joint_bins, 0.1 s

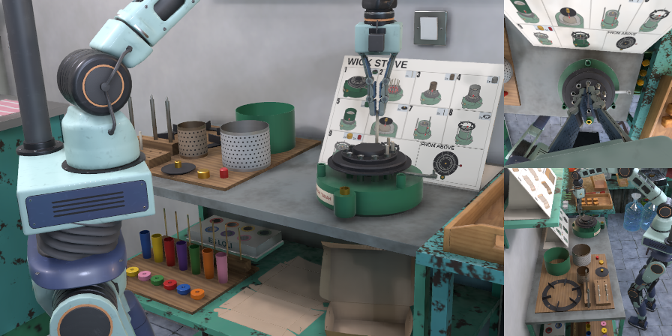R joints -13 46 -4 63 3 71 -46, 641 116 1061, -1 0 -100, 83 -56 -1, 5. Torso joints 426. Base. Camera -43 -1182 1408, 27 91 -31, 95 -30 -5

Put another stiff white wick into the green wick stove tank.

129 128 131 128 126 127 116 0 128 128 128 128
